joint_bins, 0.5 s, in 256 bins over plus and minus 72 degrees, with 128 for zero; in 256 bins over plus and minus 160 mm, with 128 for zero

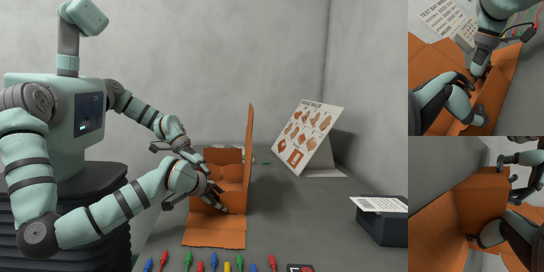R joints 26 32 -17 108 68 -64 -45, 541 -149 20, 66 0 -75, 13 98 12, 0, tips 11 34 103, 18 44 104, 3 46 104. L joints 62 22 -59 110 50 -96 84, 460 -77 60, 15 -9 -98, -85 50 -18, 21, tips 13 -16 90, 14 -63 91, 5 -36 62. Torso joints 237. Base. Camera 540 -848 368, -8 98 -20, 100 8 0

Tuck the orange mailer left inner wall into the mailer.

128 128 128 128 128 128 128 1 128 128 128 128 128 128 128 128 128 126 149 143 153 148 123 122 74 129 131 129 128 128 128 128 128 128 128 128 128 128
